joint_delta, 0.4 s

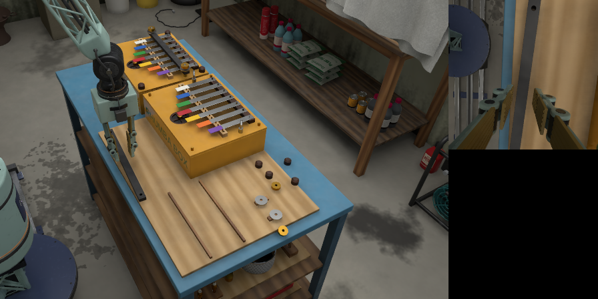R joints 18 19 137 0 24 -104, 492 -151 71, 0 0 -100, 100 -7 0, 38. Torso joints 17. Base. Camera 206 -1215 1072, 39 62 -68, 86 -51 3

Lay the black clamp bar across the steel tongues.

R500528512500460495500 B500500500
